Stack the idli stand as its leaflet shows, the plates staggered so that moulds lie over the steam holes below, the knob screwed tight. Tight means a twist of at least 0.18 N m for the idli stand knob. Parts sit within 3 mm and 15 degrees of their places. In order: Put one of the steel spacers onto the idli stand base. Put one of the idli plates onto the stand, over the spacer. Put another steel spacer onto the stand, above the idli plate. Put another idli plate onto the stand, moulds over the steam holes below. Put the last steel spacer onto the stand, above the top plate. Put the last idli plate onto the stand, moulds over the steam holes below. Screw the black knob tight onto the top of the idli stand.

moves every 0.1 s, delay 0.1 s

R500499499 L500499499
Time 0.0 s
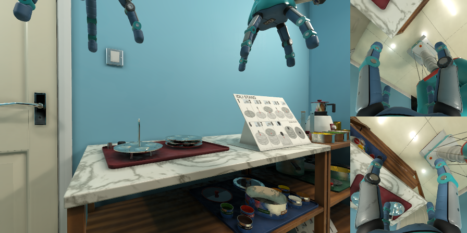C501 R549470335499600500409499459126t500427623i572500623m500572623r428500623e609432297 L467467310500600500591500541126t500573623i573500623m500427623r427500623e422428255 E476501

B496500495
B485500484
B472501467
R504496494 L504496495 B459501451
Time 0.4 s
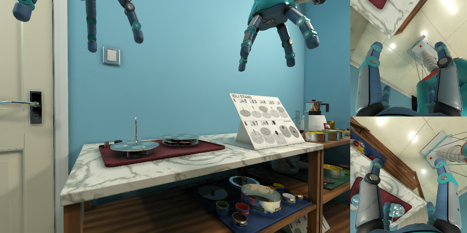C501 R549470335500600500409500459126t500427623i572500623m500572623r428500623e608432299 L466468310501600500591500541126t500573623i573500623m500427623r427500623e422428254 E476501

R503497496 B449500439
R501499499 L501499499 B442500429
R501499499 B440499420
L501499500 B441498416
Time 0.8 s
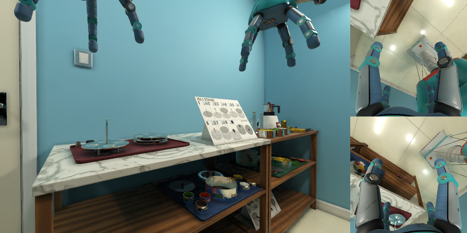C501 R549470335499600500409499459126t500427623i572500623m500572623r428500623e606433303 L467467310500600500591500541126t500573623i573500623m500427623r427500623e420428256 E476501

R500499500 B447498415
B456497420
B468496433
B483495449
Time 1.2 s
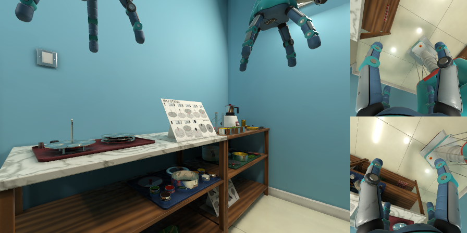C501 R549470334499600500409499459126t500427623i572500623m500572623r428500623e608433301 L467467310500600500591500541126t500573623i573500623m500427623r427500623e421428256 E476501

R498499502 B497494462
L499500502 B508494470
B516494470
B524493466
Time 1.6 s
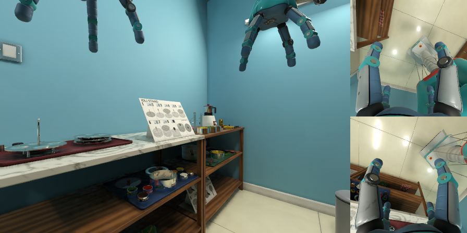C501 R549469334499600500409499459126t500427623i572500623m500572623r428500623e608433299 L467467310500600500591500541126t500573623i573500623m500427623r427500623e422428253 E476501

R500500501 B532492463
B538491456
B541490450
B543488447
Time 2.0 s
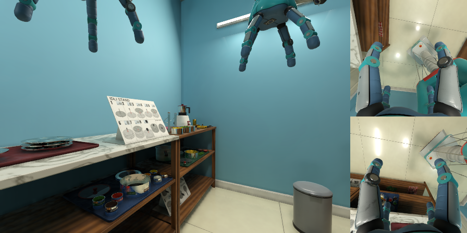C501 R549470335499600500409499459126t500427623i572500623m500572623r428500623e608433299 L467467310500600500591500541126t500573623i573500623m500427623r427500623e422428251 E476501

R501499500 B543487449
B540486452
B536484460
B531483472
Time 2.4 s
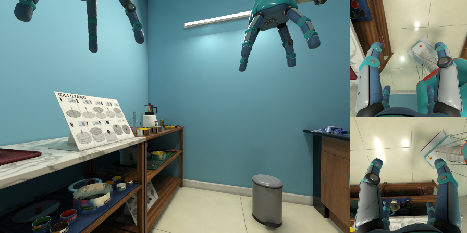C501 R549470335499600500409499459126t500427623i572500623m500572623r428500623e609433298 L467467310500600500591500541126t500573623i573500623m500427623r427500623e422428251 E476501

B523481485
R500498499 B515480498
B508479513
R500498498 B508478526
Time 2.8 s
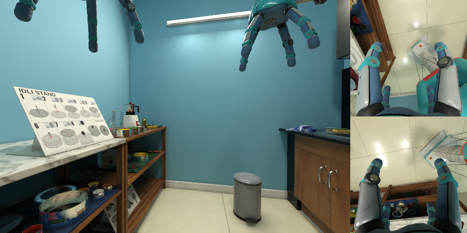C501 R549470335499600500409499459126t500427623i572500623m500572623r428500623e610432297 L467467310500600500591500541126t500573623i573500623m500427623r427500623e423428254 E476501

R499499499 B514479532
L500500501 B524480547
R498500502 L498500502 B534482567
B543485582
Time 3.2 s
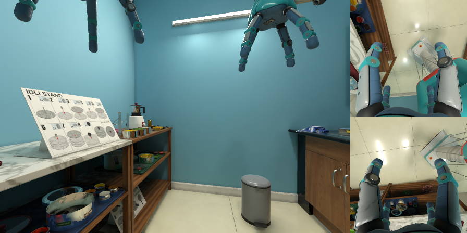C501 R549470335499600500409499459126t500427623i572500623m500572623r428500623e611433295 L467467310500600500591500541126t500573623i573500623m500427623r427500623e423428254 E476501

B550488593
R499499501 L499500500 B556491600
B561495605
B563498608
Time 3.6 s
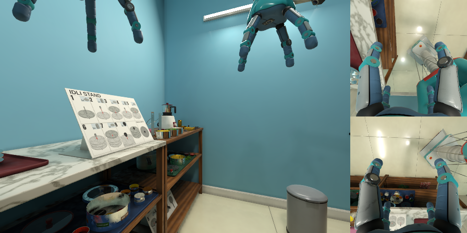C501 R548470335499600500409499459126t500427623i572500623m500572623r428500623e612432292 L466467309500600500591500541126t500573623i573500623m500427623r427500623e424428254 E476501

R499499500500499500500 L499499500500499500500 B564502608
B564505600
B562508587
B558510573
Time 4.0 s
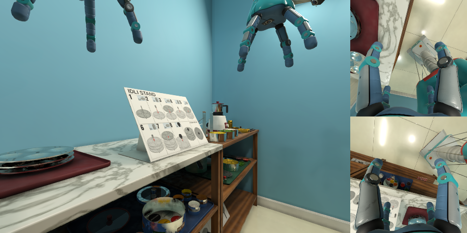C501 R548470335499600500409499458126t500427623i572500623m500572623r428500623e613432291 L466467310500600500591500542126t500573623i573500623m500427623r427500623e424428254 E476501

B551512553
R501498498 L501498498500501500500 B543514530
R503498497500501500500 B534515513
R504498496 L504497498 B523516501
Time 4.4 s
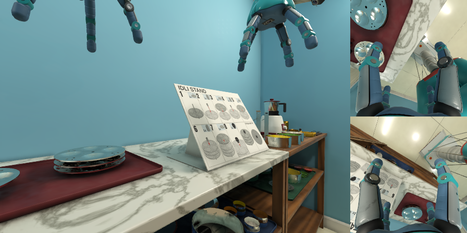C501 R548470335499600500409499458126t500427623i572500623m500572623r428500623e611432294 L466468309500600500591500541126t500573623i573500623m500427623r427500623e423428253 E476501

B510517489
hold
hold
L500498498
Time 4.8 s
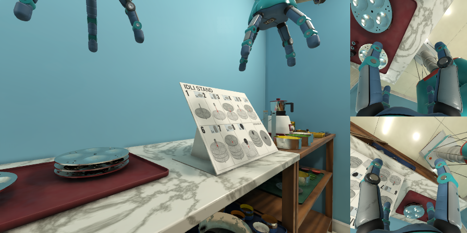C501 R549470334499600500409499459126t500427623i572500623m500572623r428500623e609432298 L467467310500600500591500541126t500573623i573500623m500427623r427500623e422428254 E476501

L498500500
hold
hold
hold
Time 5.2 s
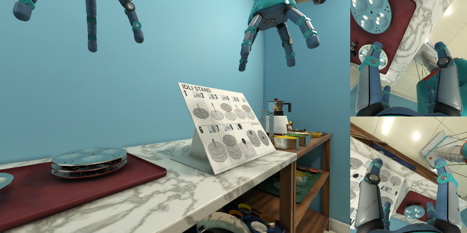C501 R549470334499600500409499459126t500427623i572500623m500572623r428500623e609432298 L467467309500600500591500541126t500573623i573500623m500427623r427500623e422428255 E476501

hold
hold
B500500500
E512503
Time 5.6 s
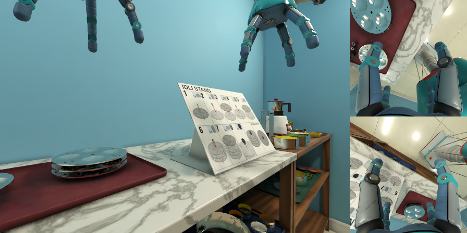C501 R549470335499600500409499459126t500427623i572500623m500572623r428500623e609432298 L467467309500600500591500541126t500573623i573500623m500427623r427500623e422428255 E476501

E537509
E572517
R500498497 E603524
R499499500 L499499500 E623528
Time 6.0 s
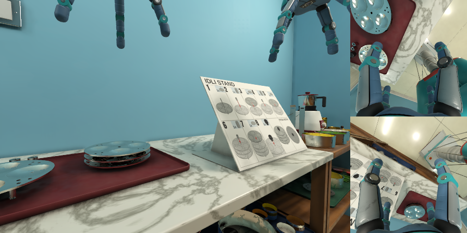C503 R566469324499600500403499476126t500427623i572500623m500572623r428500623e619432277 L481466314500600500597500525126t500573623i573500623m500427623r427500623e428427268 E486503

R499499501 E626529
E611525
E581519
hold
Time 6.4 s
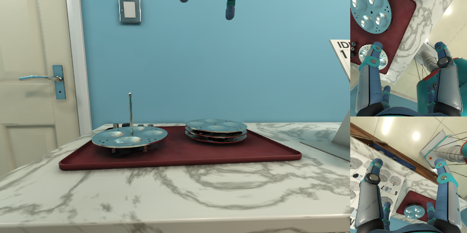C510 R603466279499600500403499526126t500427623i572500623m500572623r428500623e626429212 L524464312500600500597500474126t500573623i573500623m500427623r427500623e455425297 E515510

R500499499
L500499499
R500499498
L500498498
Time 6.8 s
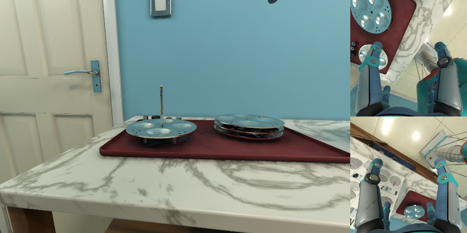C511 R608466267499600500407499536126t500427623i572500623m500572623r428500623e624429198 L533464308500600500593500464126t500573623i573500623m500427623r427500623e462424302 E522511

hold
R500498499
L499503500500501500500t500492500i492500500m500508500r508500500
L498510501500502500500t500488500i488500500m500512500r512500500
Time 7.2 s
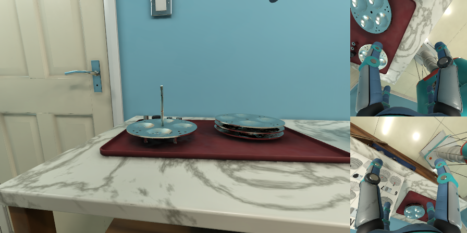C512 R608466267499600500407499537126t500427623i572500623m500572623r428500623e624429198 L533464308500600500593500464126t500572623i572500623m500428623r428500623e463424302 E522511

L496519503500504500500t500489500i489500500m500511500r511500500
L495526505500506500500t500491499i489500499m500511499r511500499
L495532506500508500500t500494500i489500500m500511500r511500500
L495534506500508500500t500495500i489500500m500511500r511500500
